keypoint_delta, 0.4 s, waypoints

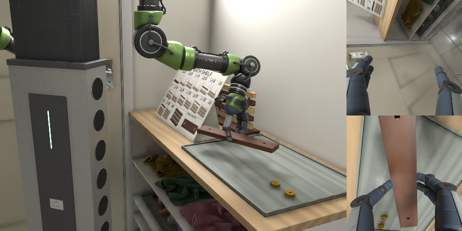R 223 383 1088, 8 100 6, 66 -10 74, 45, tips 0 -31 144, 12 31 146, -12 31 147. L -411 356 1339, 34 64 69, -28 77 -58, 126, tips 0 75 145, 12 -74 147, -12 -74 147. Base. Camera 475, 0 28 96, 100 -2 0

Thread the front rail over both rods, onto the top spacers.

R517444545528500524450495526t500530488i500474492m500474492 L500500500t500500500i500500500m500500500 B500500500
